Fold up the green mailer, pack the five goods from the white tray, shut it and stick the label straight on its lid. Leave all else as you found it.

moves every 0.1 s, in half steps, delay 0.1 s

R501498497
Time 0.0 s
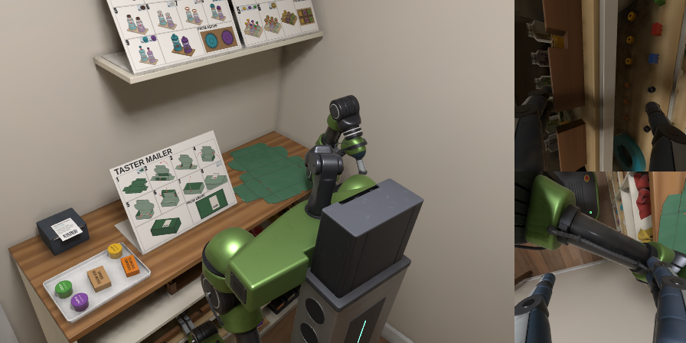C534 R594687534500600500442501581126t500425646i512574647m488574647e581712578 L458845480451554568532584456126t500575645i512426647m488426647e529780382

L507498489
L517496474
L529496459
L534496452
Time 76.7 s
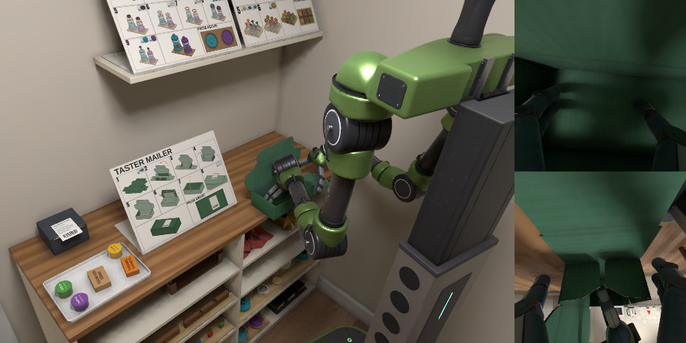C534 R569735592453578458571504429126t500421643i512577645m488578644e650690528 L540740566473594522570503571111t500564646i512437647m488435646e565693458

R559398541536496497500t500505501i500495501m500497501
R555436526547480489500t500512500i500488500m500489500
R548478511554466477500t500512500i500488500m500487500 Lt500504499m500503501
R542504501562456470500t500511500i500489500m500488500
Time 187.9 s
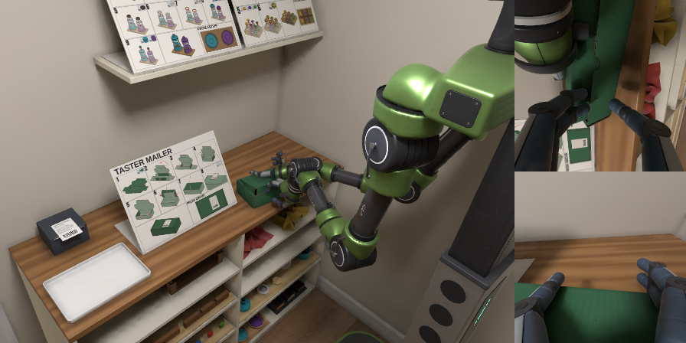C534 R526726597439529574575492565103t500439646i512560647m488560647e645687523 L534728551451560563536580452029t500521645i512471649m488478647e585693441

R507500496532502523500 L441466389513500511500t500499500i500509498m500502500
R508500498526502520500 L449472421t500496499i500507498m500503499
R507498500520502514500t500500501 L470484457505500504500t500501500i500503499m500499500
R507498500513502511500 Li500502500
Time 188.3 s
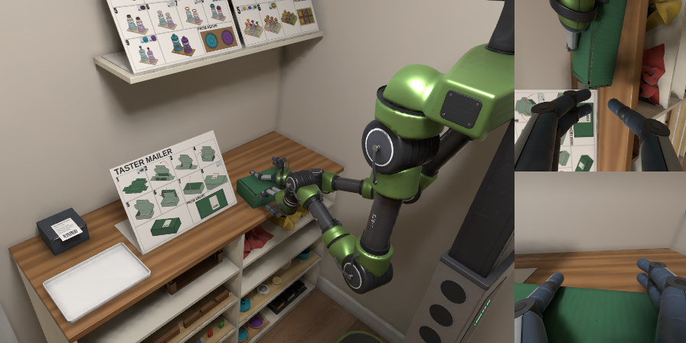C534 R526725597437512577576491564104t500438645i512560647m488560647e644687523 L527724536449554567532584457022t500519645i512479647m488481647e590693431

R504496500511502507500
Rt500501500
hold
hold
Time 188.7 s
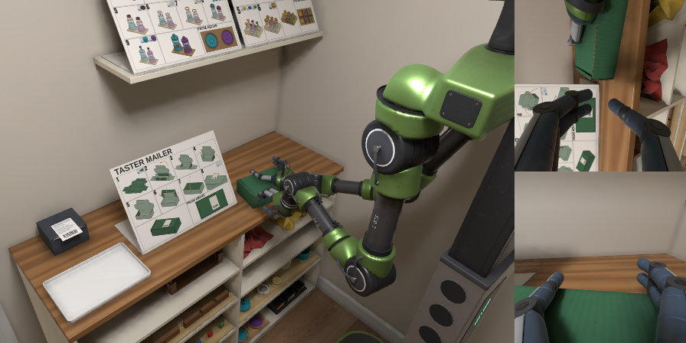C534 R527725597437506578577490563104t500439646i512560647m488560647e643686524 L525723534449553568532585458022t500520645i512481647m488481646e591693430

R505500497505500504500
hold
hold
hold
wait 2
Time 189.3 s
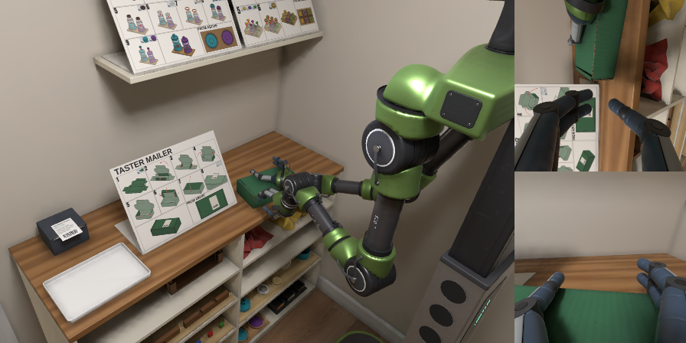C534 R526725597437506578577491563103t500439646i512560647m488560647e643687524 L525723534449553568532585458022t500520645i512481647m488481646e591693430

L500500500
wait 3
R505482497t500508500i500492500m500492500 L454496497500496500500
R504466495t500512500i500488500m500489500 L409492496501490502500
R502456492503498501500t500512500i500488500m500489500 L373488489503488501500
R500454488497496495500t500512500i500488500m500489500 L363488481503486501500
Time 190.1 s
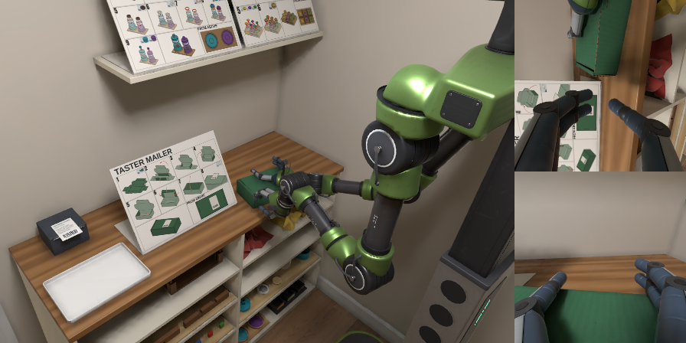C534 R527724597437505578577490563092t500445646i512554647m488555647e644687523 L519723534448553567532585458022t500520645i512481647m488481646e590693433

R500462481493494488500t500512500i500488500m500488500 L361486469501486502500
R499470475490494483500t500512500i500488500m500488500 L363486461501486502500
R498478473487492478500t500512500i500488500m500488500 L364486451501486502500
R497484472483492475500t500512500i500488500m500488500 L367486444499486503500
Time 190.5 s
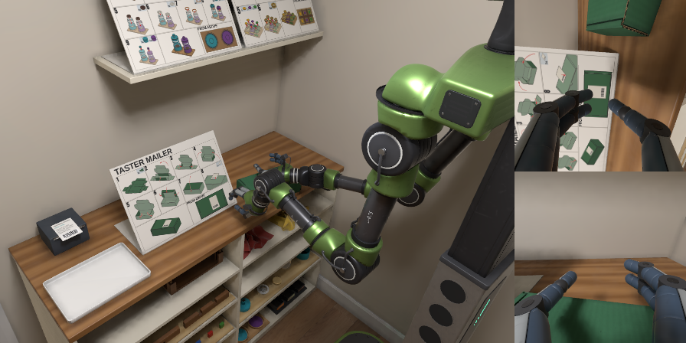C534 R526718594435511575574488566064t500459646i512540647m488541647e648688521 L497721530443552564535586462022t500520645i512481647m488481646e582693441

R497484472482492474500t500512500i500488500m500488500 L371486435499486503500
R497488472482492474500t500512500i500488500m500488500 L375486427499486503500
R499488470482492474500t500511500i500488500m500488500 L379488418501486502500
R499488470482492474500t500506500i500495500m500494500 L385488412501488502500
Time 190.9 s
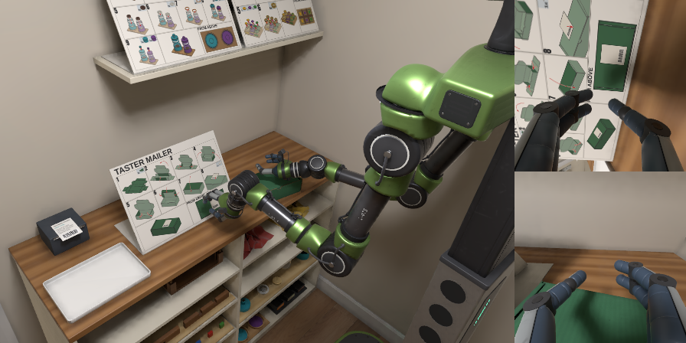C534 R525716589434526570569485571037t500473646i512527647m488528647e649689520 L475719521438551559537586465022t500520645i512481647m488481646e573691445

R498486469482492474500t500504500i500495500m500494500 L390488405498488501500
R496486470484492472500t500503499i500497499m500497499 L396486399498488501500
R494486471484492472500t500508497i500493498m500494498 L402488393498488501500
R494488471482492474500t500503499i500498499m500498499 L407488390500488500500
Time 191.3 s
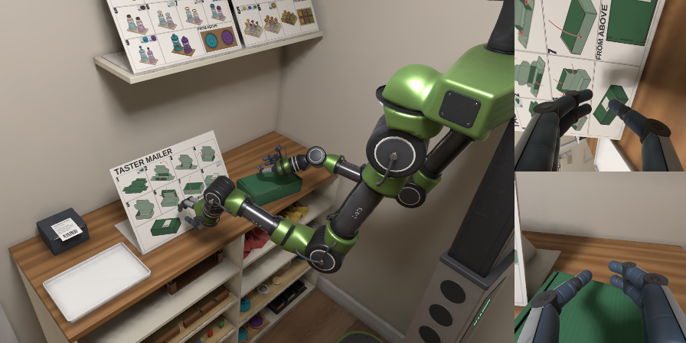C534 R524714584436545563562482576021t500481645i512519646m488520646e646688521 L454717504434551555539586467022t500520645i512481647m488481646e562689446

R496488470481492472500t500499501i500500501m500499501 L413488384500488500500
R496486470482490474500i500502501 L418486381500486500500
R496486470482490474500t500497501m500500501 L426488376498486501500
R496488470482490474500 L432488373499488503500
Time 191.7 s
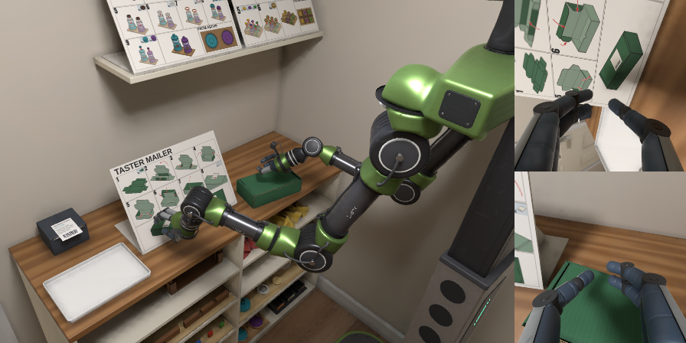C534 R523713579441560555556480581019t500482646i512518647m488518647e641686523 L439716485430551550541586470022t500520645i512481647m488481646e554686443

R496488470482490474500 L439488369498488501500
R496488470482490474500 L444488366500488500500
R495488468482490474500 L449486363500488500500
R493488469482492474500 L455488362500488500500
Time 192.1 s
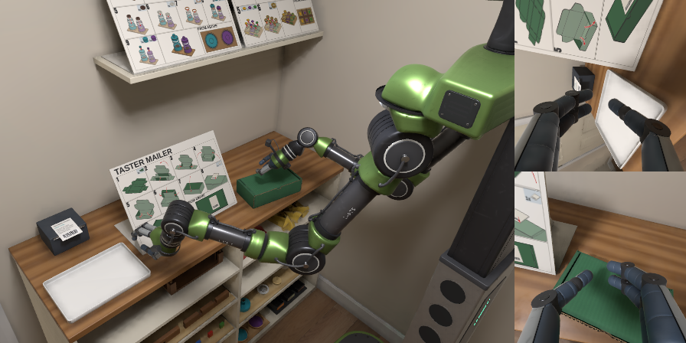C534 R522712574447571546549481585020t500481645i512518647m488518647e636684525 L430714467427551546542586472022t500520645i512481647m488481646e548684439

R493488469482492474500 L463488359500488500500
R494488471482492474500 L469488358500488500500
R496488470482490474500 L475488357500488500500
R496488470482490474500 L481486355500490500500
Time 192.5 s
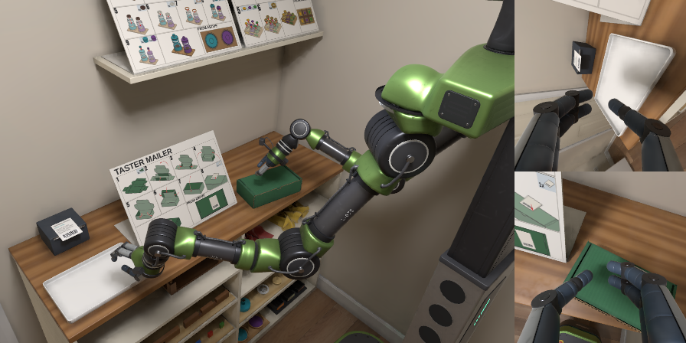C534 R521710568458584535542483589020t500481645i512518647m488518647e627678528 L422713441424551541544586476022t500520645i512481647m488481646e541681430

R493488469482490474500 L489488356500490500500
R493488469482490474500 L495488354500490500500
R493490469482490474500 L501490353500488500500
R494490471483492475500 L505488360501488502500
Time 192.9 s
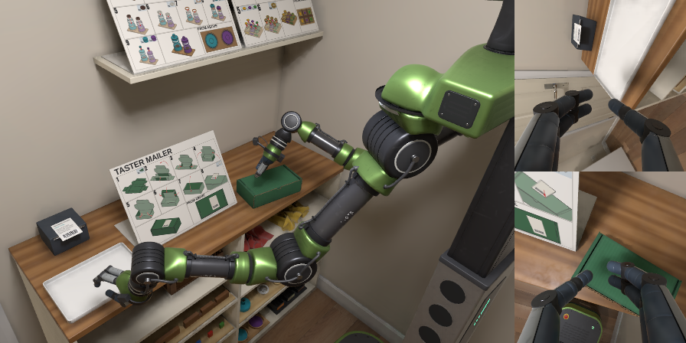C534 R519709563470592524534487593020t500481645i512518647m488518647e619672531 L420711418422551537546586478022t500520645i512481647m488481646e538678422

R498492480487494482500 L507490398
R500494488
R504496495
R503498498499500498500
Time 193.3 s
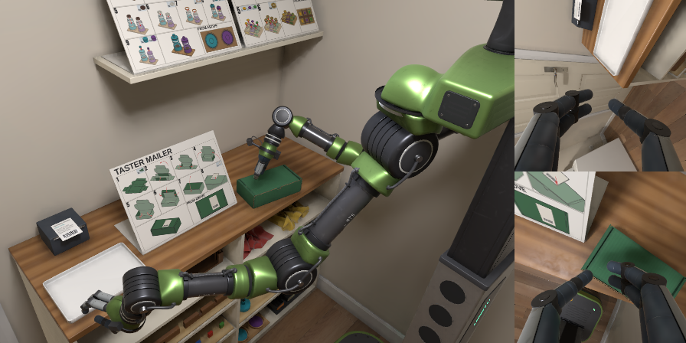C534 R519708560478596517530490595020t500481645i512518647m488518647e614668532 L420710402421550534546587481022t500520645i512481647m488481646e537676417

hold
hold
hold
L503498498
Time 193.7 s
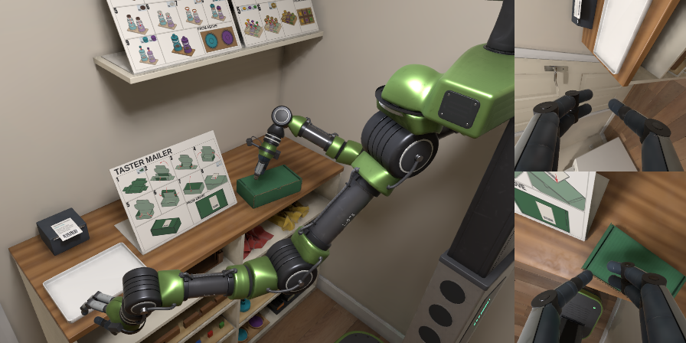C534 R519708560479596517530490595020t500481645i512518647m488518647e614668532 L420710402420550534546587481022t500520645i512481647m488481646e537676417

hold
hold
hold
B501503496
B503511484
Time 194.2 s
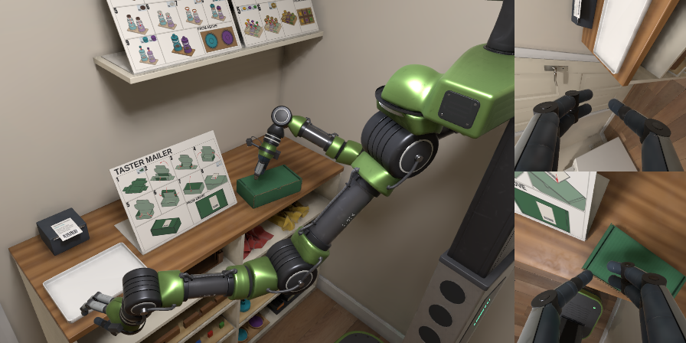C534 R519708560479596517530490595020t500481645i512518647m488518647e614668532 L420710402420550534546587481022t500520645i512481647m488481646e537676417

B507522468
R497500499 L497502499 B510533453
B513541442
B515545435
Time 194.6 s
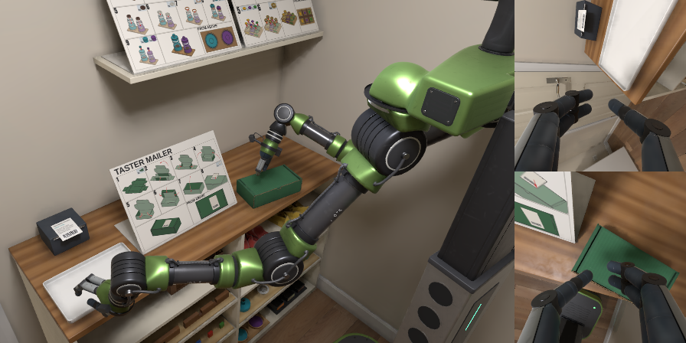C534 R521708567480596519538490592020t500481645i512518647m488518647e612668531 L409709418424550541544587477022t500520645i512481647m488481646e525676423

B515545433
B514542437
B512537446
B509528459
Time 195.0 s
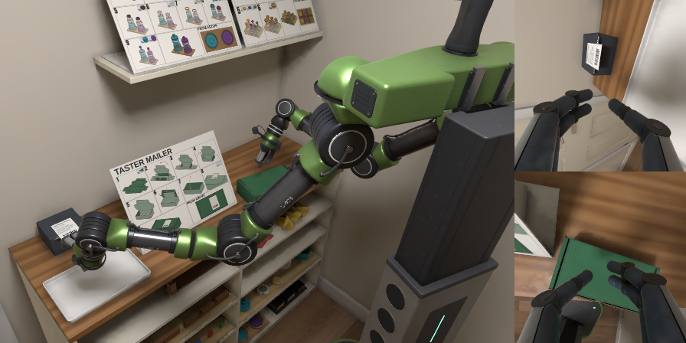C534 R525708583485596523557490581020t500481645i512518647m488518647e608668529 L383711463435550556538586468022t500520645i512481647m488481646e498676443

B505517474
hold
hold
hold
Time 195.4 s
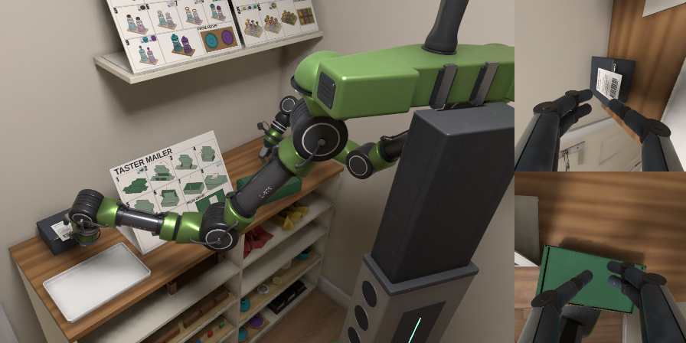C534 R528708588486596524562490578020t500481645i512518647m488518647e607668528 L378710477438550560536586465022t500520645i512481647m488481646e494676448

hold
hold
hold
hold
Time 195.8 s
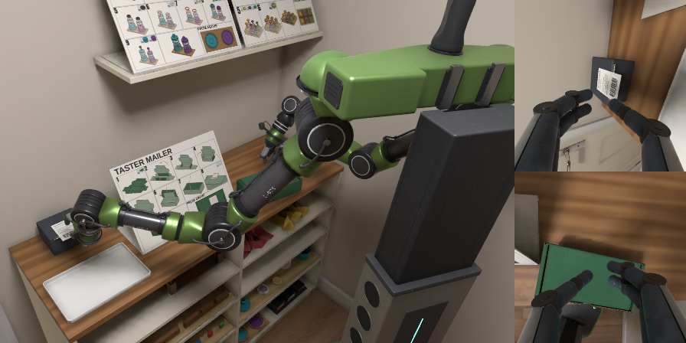C534 R529708588486596524562490578020t500481645i512518647m488518647e607668528 L379710476438550561536587465022t500520645i512481647m488481646e493676448

hold
hold
hold
hold
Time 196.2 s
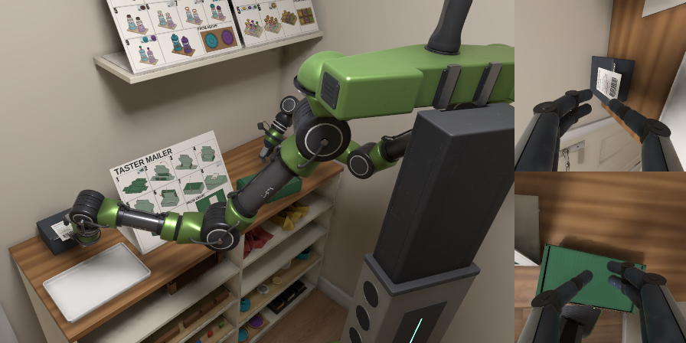C534 R528708588486596524562490578020t500481645i512518647m488518647e607668528 L379710476438550561536587465022t500520645i512481647m488481646e493676448

hold
L501516502511500510500
L502530503519500521500
L504544502526500529500
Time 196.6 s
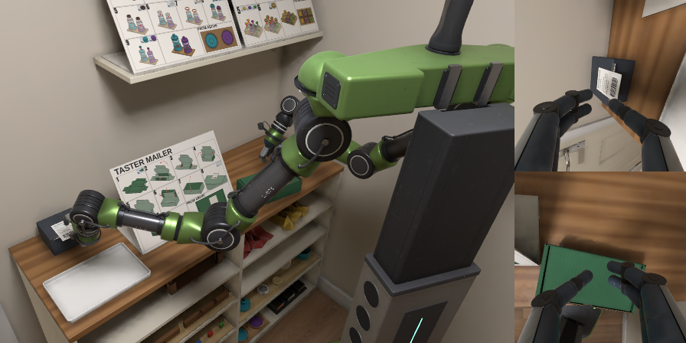C534 R528708588486596524562490578020t500481645i512518647m488518647e607668528 L379711477437547562534588467022t500520645i512481647m488481646e495677448

L502546503530500531500
L499548505531500533500
L495548508531500533500
L489546513530500531500
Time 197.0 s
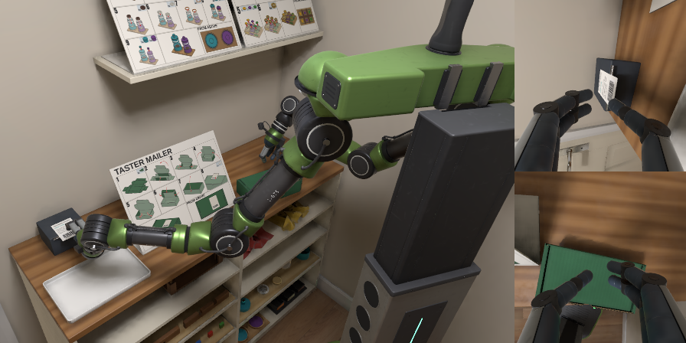C534 R528708588486596524562490578020t500481645i512518647m488518647e607668528 L378719478431525568518597483022t500520645i512481647m488481646e500680446

L483542519527498530500t500497500i500505499m500504500
L473532525522498524500t500496500i500506499
L471522529515498517500i500505500m500505500
L477510523t500496500i500504500m500505500
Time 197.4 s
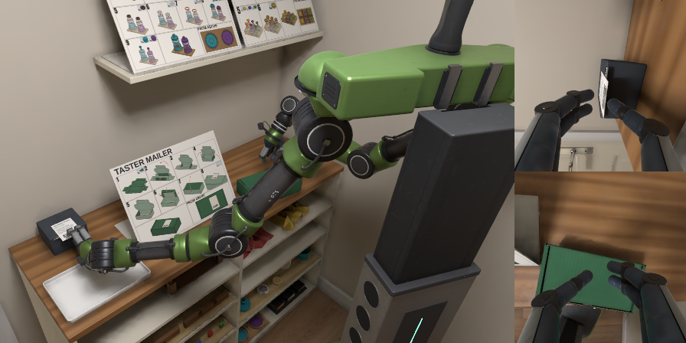C534 R528708588486596524562490578020t500481645i512518647m488518647e607668528 L375724481429506570504600496018t500518645i512484646m488483646e497679446

L489504513505498504500t500496500i500504500m500505500
Li500505500m500505500
Lt500496500m500505500
L502496499t500496500i500504500m500505500
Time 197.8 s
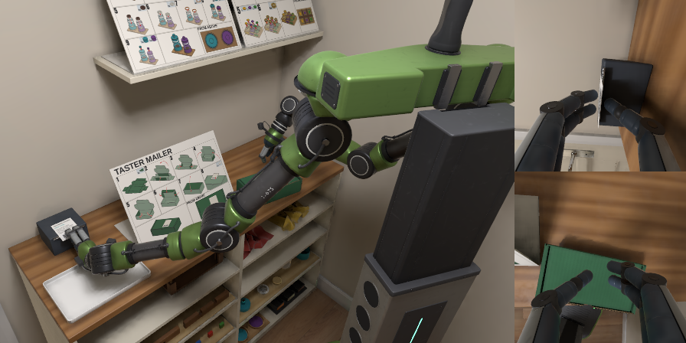C534 R528708588486596524562490578020t500481645i512518647m488518647e607668528 L372726484428500570500600500008t500514645i512489646m488488647e493675447

Li500505500m500505500
Lt500496500i500505500m500505500
Lt500496500
L507490496i500500499m500501500
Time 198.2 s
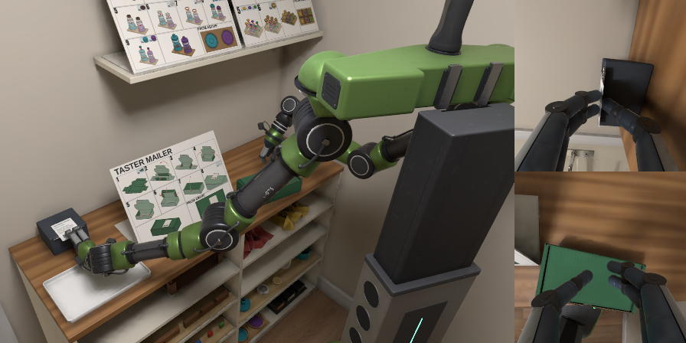C534 R528708588486596524562490578020t500481645i512518647m488518647e607668528 L372726484428500570500600500000t500510645i512493647m488493647e492675447

L514482489499500498500t500499500i500502499m500502499
L527468475495502496500t500495497i500506497m500506497
L542454461493500492500t500490494i500510496m500510495
L549442453489500490500t500488494i500510496m500510495
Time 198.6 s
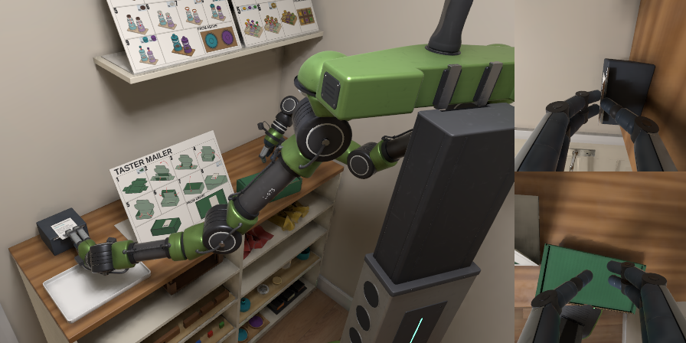C534 R528708588486596524562490578020t500481645i512518647m488518647e607668528 L374723482429502570501600499000t500509645i512495646m488495647e498679446

L550440452488500488500
L538452466t500492496i500505498m500504498
L519472482495500496500t500496499i500502500m500501500
Li500502499
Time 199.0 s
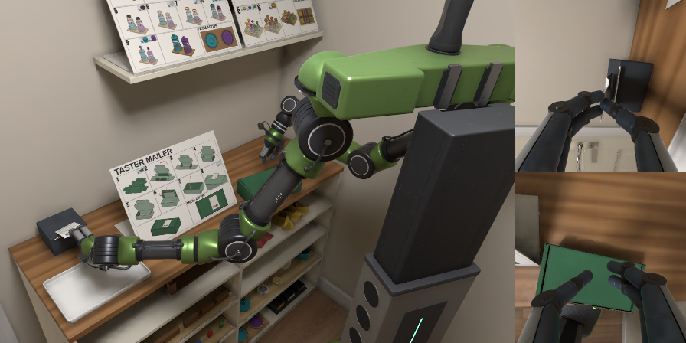C534 R528708588486596524562490578020t500481645i512518647m488518647e607668528 L381715475429510569507600493000t500509645i512497645m488497645e505683445

L502496499t500497499
Lm500503499
hold
L515474498498496497500t500496498i500503499
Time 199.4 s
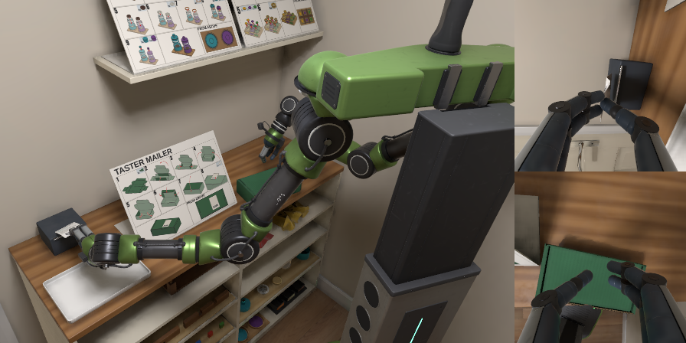C534 R528708588486596524562490578020t500481645i512518647m488518647e607668528 L381715475429511569508599492000t500509645i512497645m488497646e506683445

L535434500493488488500
L552398502486480480500
L564374502483474475500
L567366500480470475500
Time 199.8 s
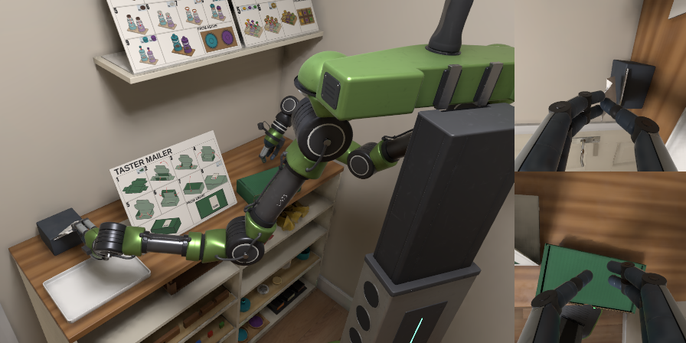C534 R528708588486596524562490578020t500481645i512518647m488518647e607668528 L386705476425519564515598489000t500509645i512498645m488498645e512686446

L569366499480468475500
L574372503485468479500
L583384511489470486500
L596402524495472496500
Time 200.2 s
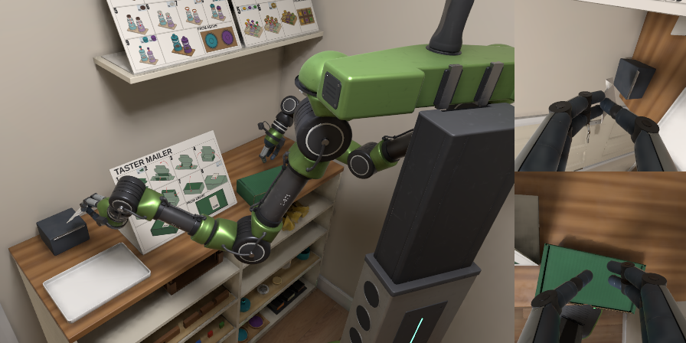C534 R528708588486596524562490578020t500481645i512518647m488518647e607668528 L397685476419535548530594483000t500508645i512498645m488498645e514687449

L609422535500474504500
L620438545504476511500
L627450553507478516500t500497499i500501500
L627464557507484516500
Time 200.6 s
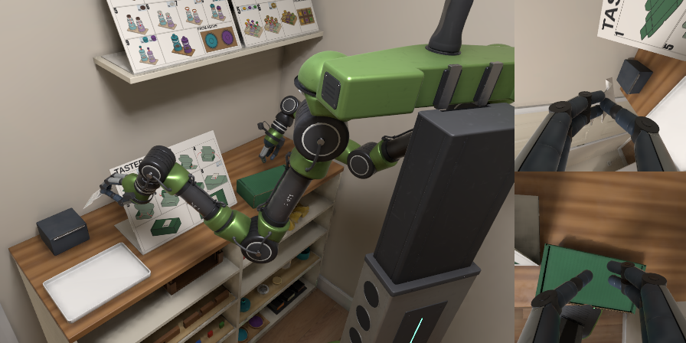C534 R528708588486596524562490578020t500481645i512518647m488518647e607668528 L414672481413534535531594487000t500508645i512498645m488498645e526690452

L625484561
L620504566504500507500
L617520572501508502500i500502499
L615532576499514498500
